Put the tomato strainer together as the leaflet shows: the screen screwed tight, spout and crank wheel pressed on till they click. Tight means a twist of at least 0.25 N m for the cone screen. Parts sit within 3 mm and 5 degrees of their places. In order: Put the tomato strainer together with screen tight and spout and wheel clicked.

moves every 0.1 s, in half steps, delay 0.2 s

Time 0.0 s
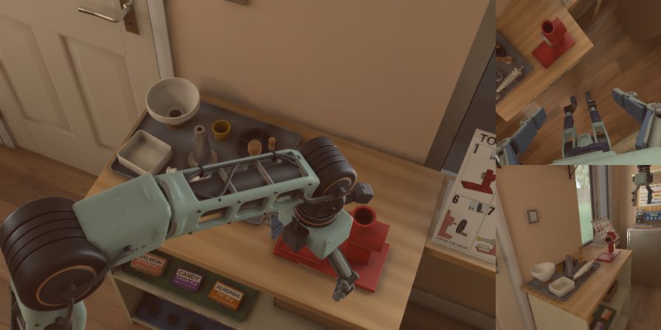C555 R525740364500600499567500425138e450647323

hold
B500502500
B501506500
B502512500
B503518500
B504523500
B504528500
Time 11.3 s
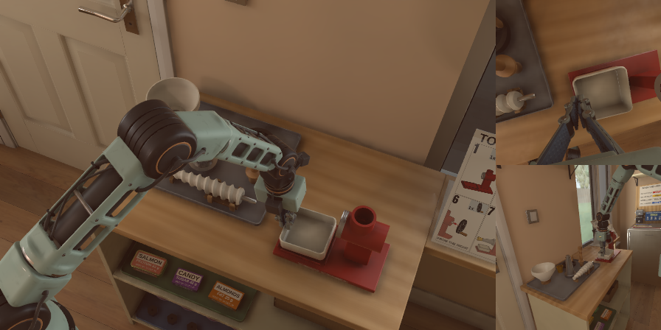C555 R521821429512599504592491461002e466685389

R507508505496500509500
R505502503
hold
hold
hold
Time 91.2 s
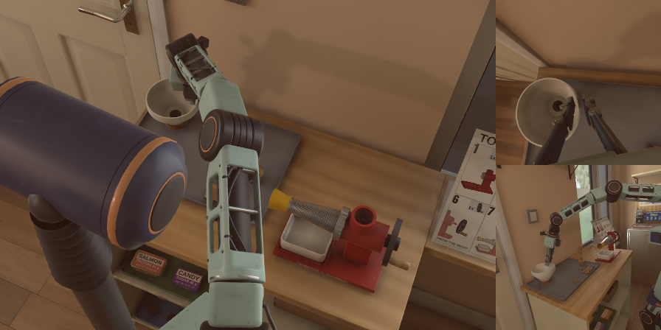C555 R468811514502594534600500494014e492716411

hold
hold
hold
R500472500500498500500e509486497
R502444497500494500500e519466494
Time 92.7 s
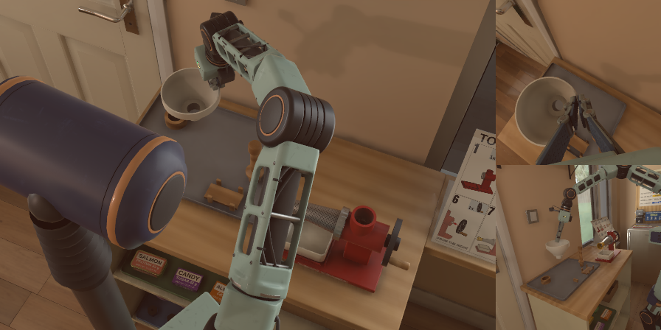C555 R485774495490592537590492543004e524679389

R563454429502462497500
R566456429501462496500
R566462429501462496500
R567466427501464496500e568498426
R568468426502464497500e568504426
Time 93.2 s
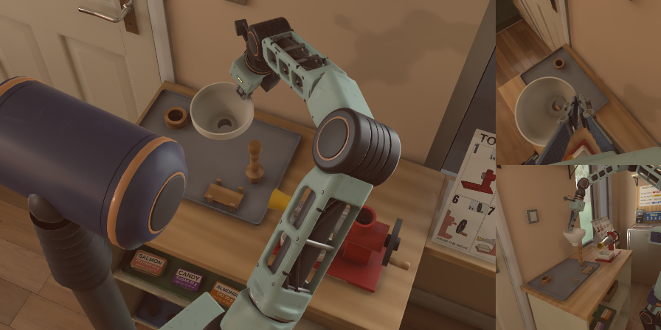C555 R500762478482592536572487568004e538672373

R569472424501462498500
R569478424501462498500
R571482425502462497500
R571486425502462497500
R574490425501462496500
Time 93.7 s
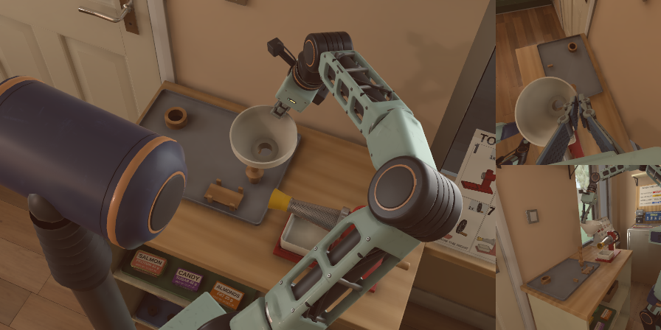C555 R519754458475591532544482588004e555671352

R576492429501462496500
R579496431502462497500e544542443
R583502433501464498500
R583508440501466498500
R571512457502472497500
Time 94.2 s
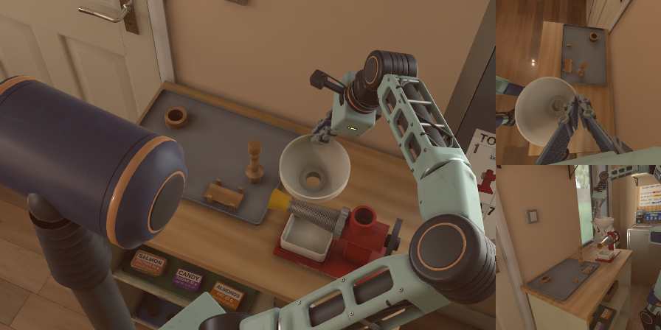C555 R539751439469592525510477597004e566678334

R558514469499478497500
R532508486
hold
R500502500501500498500
hold
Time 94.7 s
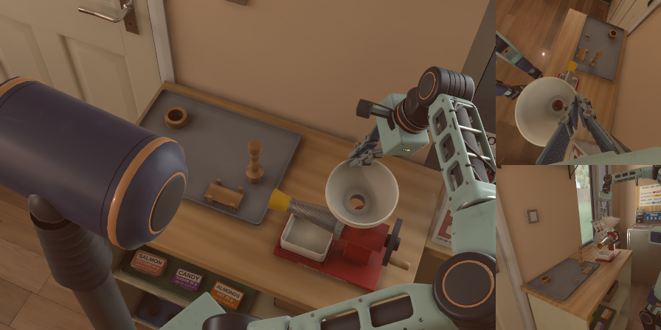C555 R555753428466592519488476596004e573686328

R501500498500500500500
R501500498
R509504494
R518510488502498501500
R521512488
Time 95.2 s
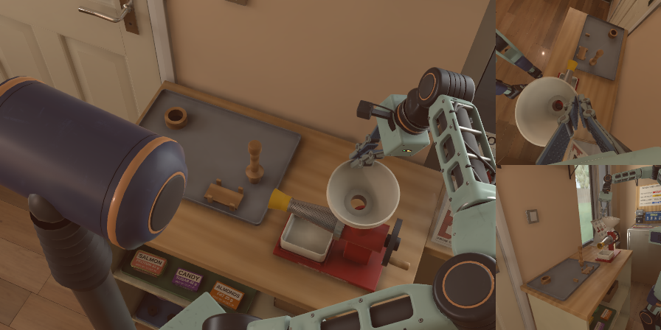C555 R555754428466592519488476596004e573686327

R516512491501498503500
R508510496
R504512498500500500500
R501512498
R501510498
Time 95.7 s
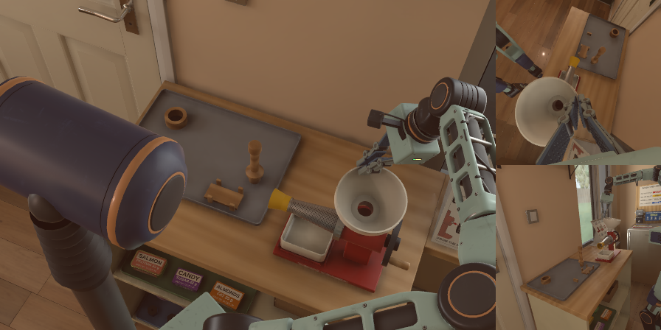C555 R559756425464591519487475596004e574689325

R501510503496500499500
R499510504490500500500
R500510507488500499500
R501510506486500500500
R500512510484500499500
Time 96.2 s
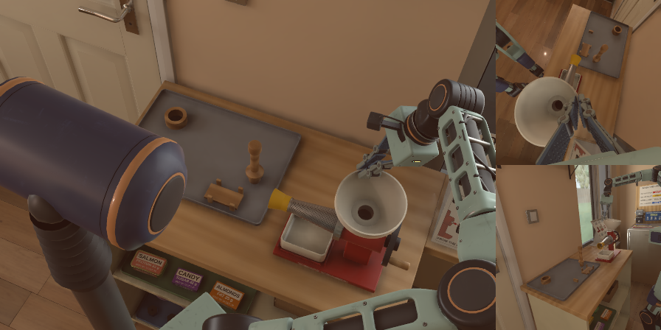C555 R559760426465592515487479597004e574690329

R500516514481500499500
R500518517480500501500
R500518517483500500500
R499516512489500498500
R499514504
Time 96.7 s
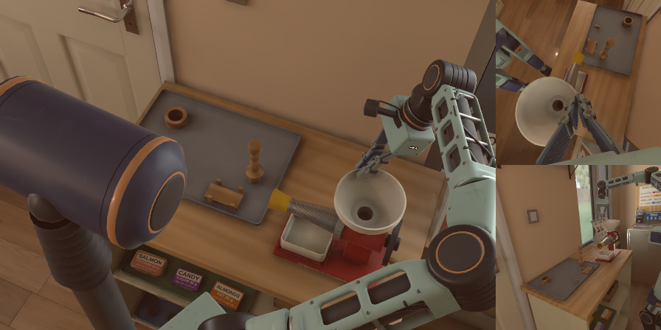C555 R560763429464593501486493599004e573691341

R500510500
R501508498
R500506500
R500504500
hold
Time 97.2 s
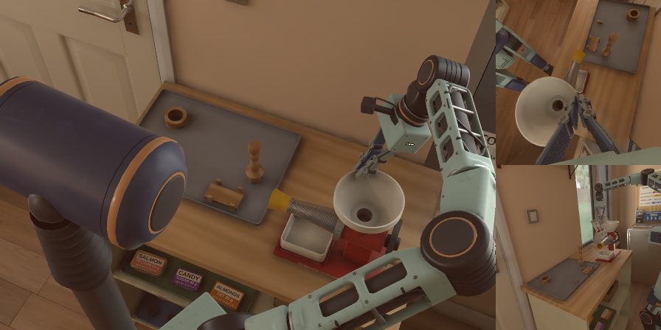C555 R560767430465594497486498599004e573693346

hold
R500500500
hold
hold
hold
R500500500500500500516
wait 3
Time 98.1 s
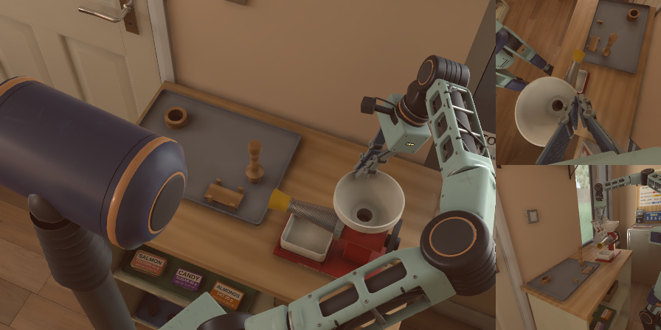C555 R559767430465594497486498599008e573693346

R504492501
R512472501
R504456508501502498500
R475452526500504493500
R445460545500506490500
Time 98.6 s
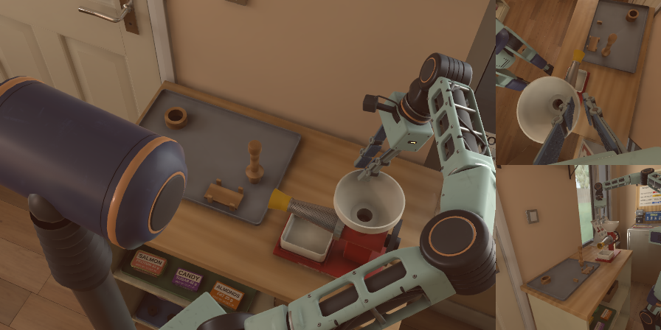C555 R561764431465594497486498599022e572692346

R424476554499506487500
R418494552499506487534e465478547
R415504553499508487500e466486549
R415514553501508488500
R416524551502508487500
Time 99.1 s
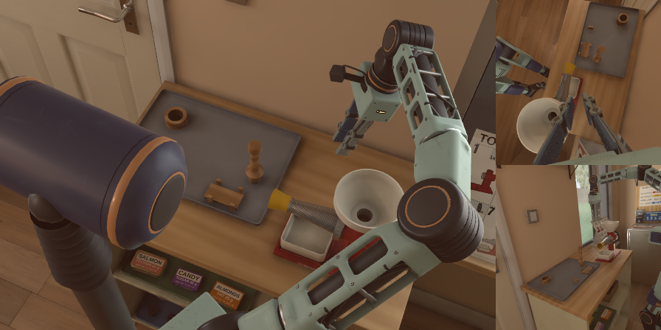C555 R546756442474596498491500600022e564684355

R419534551502506487500
R423542549501506488500
R424548547501508488500
R428552545501508488500e456516560
R432558543502506487500e455522561
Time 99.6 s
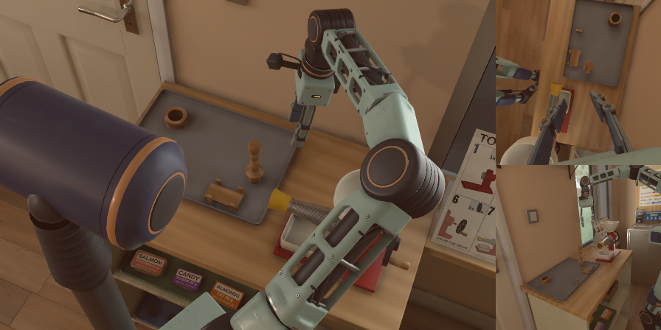C555 R522765457486599499499501600056e550683375

R438562540502506487500e456524557
R445562535502506489500
R462556523501504491500
R481542514502504494500
R492522504
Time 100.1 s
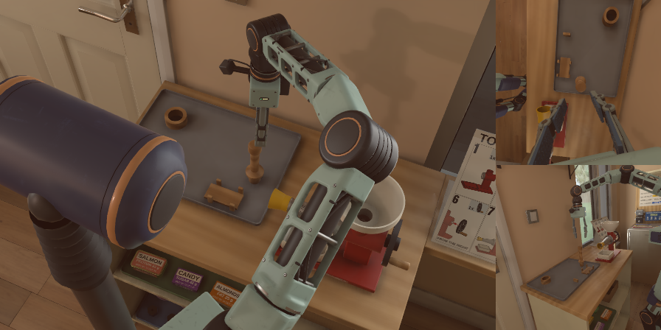C555 R505781467497600499505501600056e538690390

hold
hold
R502498501
R501506503
R501524503
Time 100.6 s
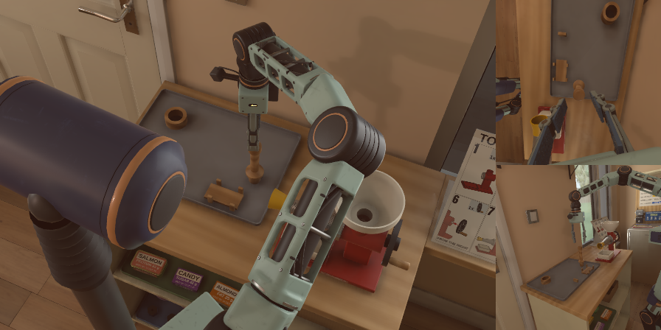C555 R503785468499600500506500600056e537691391

R501540503501500498500
R500550500
R500548500
R500542500
R499530502
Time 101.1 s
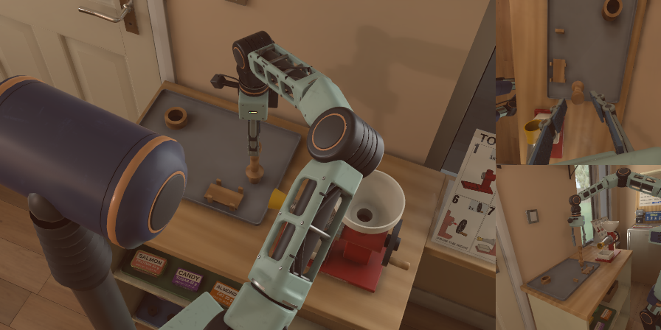C555 R503793469500600500506500600056e537694393

R500516500
R500504500
hold
R500500500500500500460
R500500500500500500460
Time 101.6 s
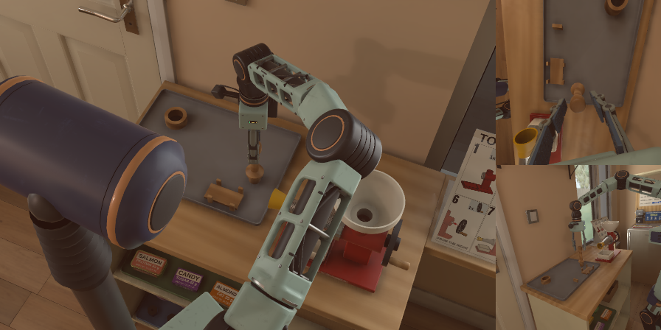C555 R503800469500600500506500600056e537697394

R500500500500500500460
R500500500500500500460
R500500500500500500465
hold
hold
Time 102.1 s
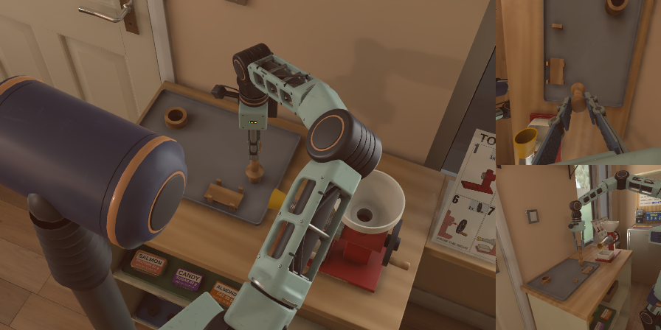C555 R503800469500600500506500600031e537697394

hold
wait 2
R501474498e505492493
R501446496e506478485
R505422482
R509412470
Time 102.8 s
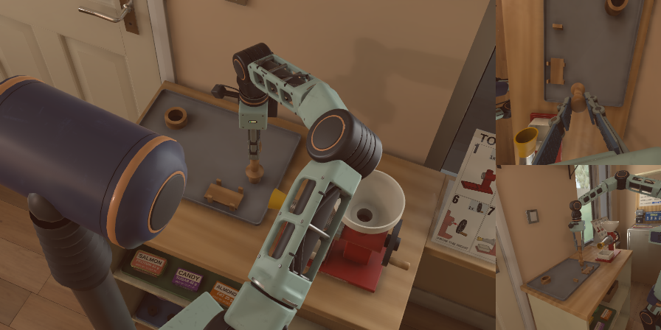C555 R503798469500600500506500600030e538696394

R514408459
R518410449
R520414443e516446438
R520416439
R520420436
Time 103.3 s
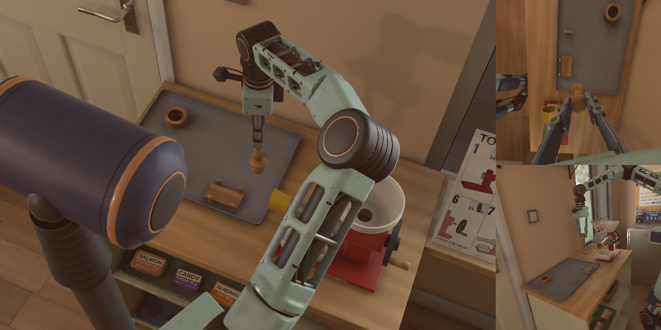C555 R506775460500600501506499600030e540681382

R521422434
R523424431
R526424431e503456422
R531424431e501462421
R534426433e497466423
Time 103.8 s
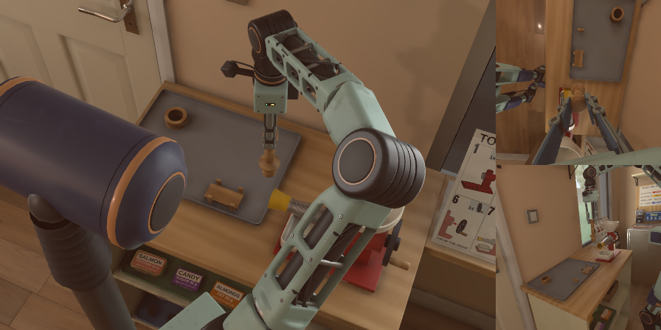C555 R512753443500600502506498600030e542666361

R538430434
R546432437
R558436440
R570442448497500501500
R583454460
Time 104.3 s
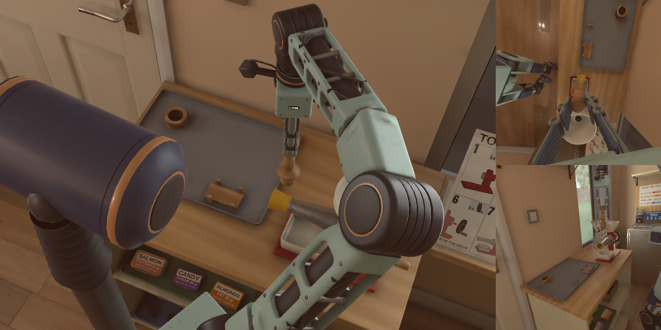C555 R522734425500600502506498600030e541657339

R594468473
R601488484e535522485
R602508493e539528496
R592536498
R572556498
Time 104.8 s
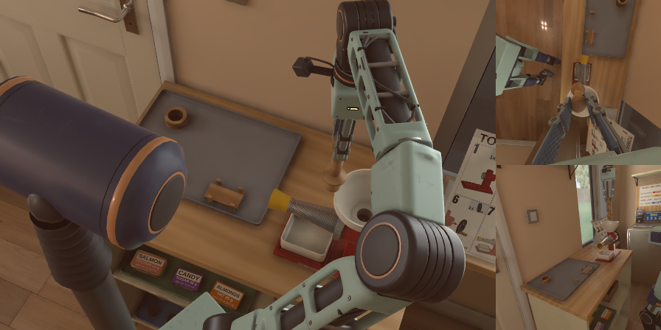C555 R544723415500600501506499600030e546658327

R540562498
R518556498
R506534499
hold
hold
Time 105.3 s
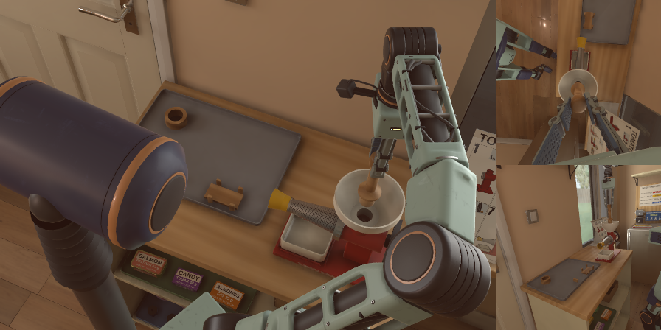C555 R560737414500600500506500600030e554665327

hold
R498520499
R499540497499500497500
R501550498
R501548498501500498500e516514499
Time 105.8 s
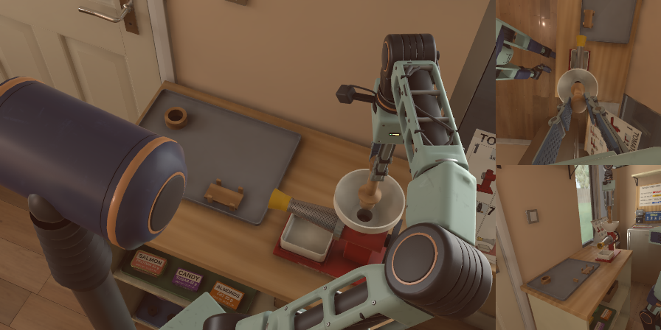C555 R560741414500600501506499600030e555665327

R501548498
R501548498
R500538500
R500526500
R500518500
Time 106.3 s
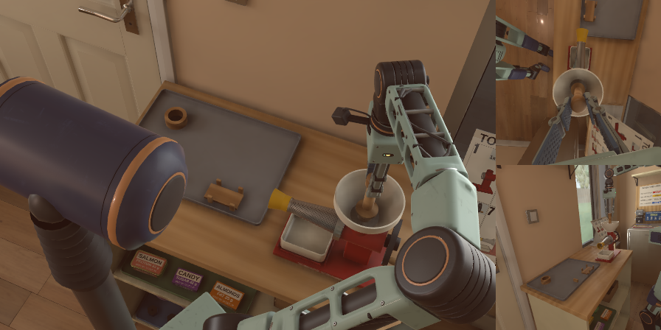C555 R560753414502600501506499600030e558668327

R498514499
R500510500
R500504500
hold
hold
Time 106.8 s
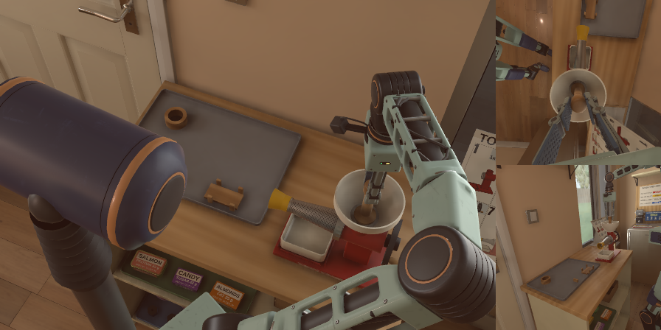C555 R560758414502600501506499600030e559669328

R500500500
hold
hold
hold
R500500500500500500524
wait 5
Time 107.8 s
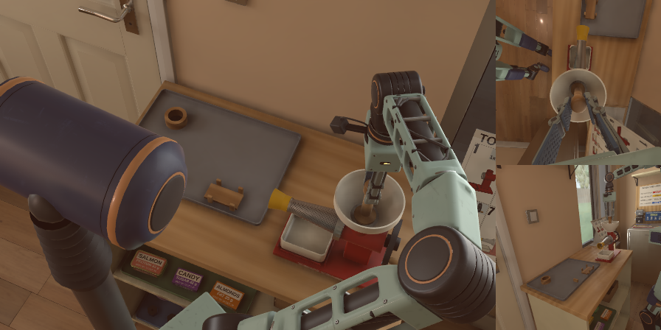C555 R560758414502600501506499600038e559669327

hold
hold
R500492500
R500472500
R496448495
R489430480
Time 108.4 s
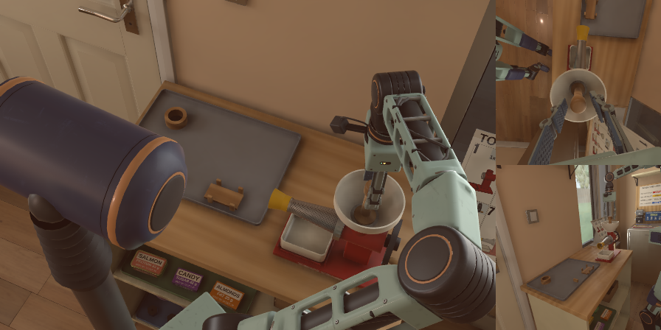C555 R560756414502600501506499600054e558668327

R483430461
R473452437e470476438
R469474425e474484429
R472486432
R479492454
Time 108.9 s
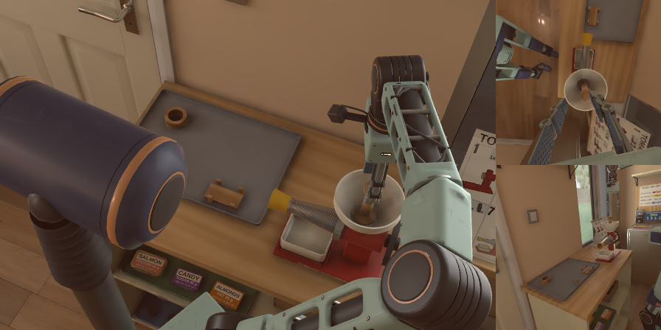C555 R556742406502600502506498600054e552663318

R489498478
hold
hold
hold
hold
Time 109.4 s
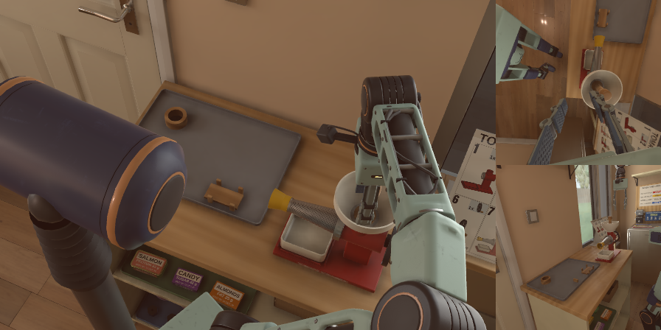C555 R552739395502600501506499600054e548661307

hold
hold
hold
hold
hold
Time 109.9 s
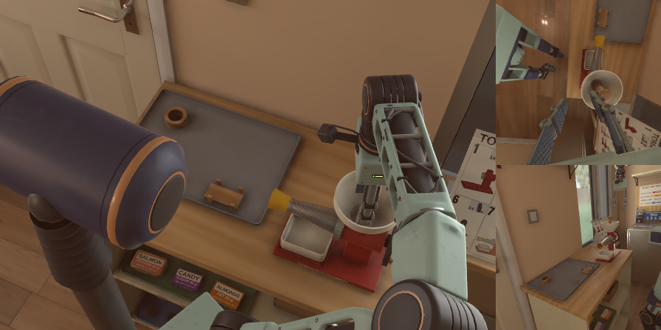C555 R552739395502600501506499600054e548661308

hold
hold
hold
hold
hold
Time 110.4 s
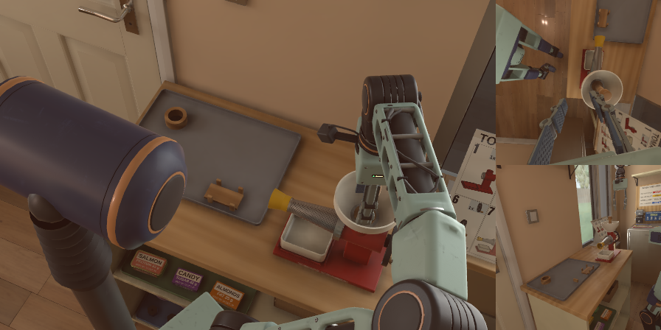C555 R552739395502600501506499600054e548661308

done
